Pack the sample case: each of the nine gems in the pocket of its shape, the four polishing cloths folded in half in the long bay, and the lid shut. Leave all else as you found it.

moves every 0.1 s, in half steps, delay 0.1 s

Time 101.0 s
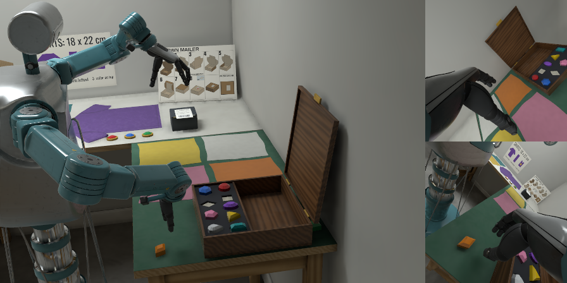C524 R457701557500600501472499596042t515518625i521575626m504575625e425625485 L458627656500600500400500501096t515512623i521394624m504394625e404610716

R478530491498476500500
R483538494498480500500
R484542496500482500500e515510514
R487540495500484500500
R491532496500486500500
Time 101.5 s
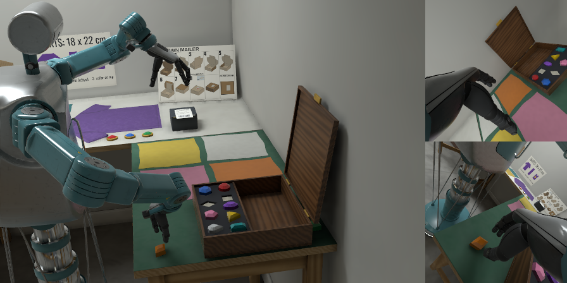C524 R453710555500600500456500590042t515518625i521575626m504575625e427627487 L458627656500600500400500501096t515512623i521394624m504394625e404610716

R493522496500490500500
R496512499500494500500
R498506500
R500504500
R500502500
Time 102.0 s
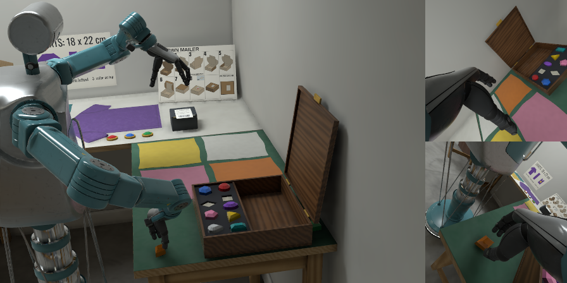C524 R451714554500600500450500587042t515518625i521575626m504575625e429629488 L458627656500600500400500501096t515512623i521394624m504394625e404610716

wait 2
R500502500
R500506500
R500512500
R500516500
R500518500
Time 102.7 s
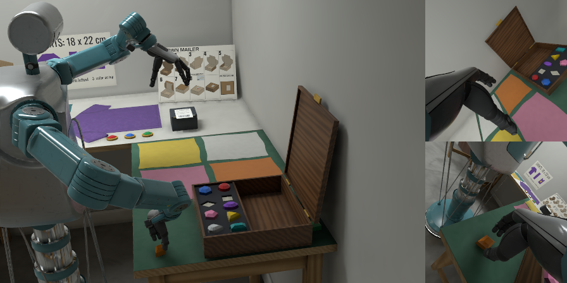C524 R451716554500600500450500587042t515518625i521575626m504575625e429630489 L458627656500600500400500501096t515512623i521394624m504394625e404611716

R500520500
R500518500
R500514500
R500510500
hold
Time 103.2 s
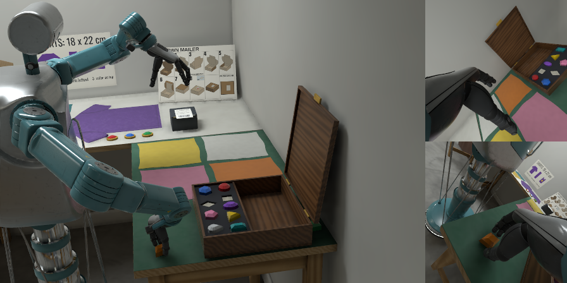C524 R451721554500600500450500587042t515518625i521575626m504575625e430632490 L458627656500600500400500501096t515512623i521394624m504394625e404611716

R500502500
Rt500504500i500497500m500497500
Rt500507500i500494500m500495500
Rm500495500
Rt500506500i500494500m500495500
Rt500505500i500494500m500495500
